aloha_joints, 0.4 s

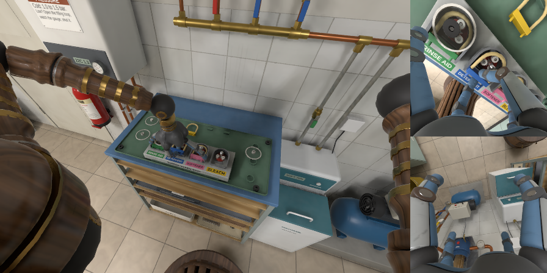R joints 1 96 83 95 -96 -96 -130, 516 -705 260, 0 0 -100, 84 54 0, 195, tips 0 -110 179, 109 0 179, 0 109 179, -109 0 179. L joints 64 107 -114 133 -102 59 70, 524 300 72, 12 1 -99, 99 -1 12, 7, tips 0 13 178, 133 0 166, 0 -14 178, -136 0 164. Torso joints 347. Base. Camera 110 25 709, 63 21 -75, 32 -95 0
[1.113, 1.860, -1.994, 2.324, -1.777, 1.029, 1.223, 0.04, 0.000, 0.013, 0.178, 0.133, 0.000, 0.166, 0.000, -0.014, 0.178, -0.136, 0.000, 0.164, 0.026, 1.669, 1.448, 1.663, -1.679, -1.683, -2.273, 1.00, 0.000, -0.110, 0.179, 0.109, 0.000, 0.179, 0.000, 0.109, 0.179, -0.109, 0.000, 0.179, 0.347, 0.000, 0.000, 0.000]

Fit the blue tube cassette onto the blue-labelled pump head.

[1.110, 1.841, -2.017, 2.323, -1.807, 1.026, 1.235, 0.00, 0.000, -0.005, 0.166, 0.133, 0.000, 0.166, 0.000, 0.014, 0.159, -0.136, 0.000, 0.164, 0.025, 1.670, 1.447, 1.663, -1.680, -1.684, -2.272, 1.00, 0.000, -0.110, 0.179, 0.109, 0.000, 0.179, 0.000, 0.109, 0.179, -0.109, 0.000, 0.179, 0.346, 0.000, 0.000, 0.000]
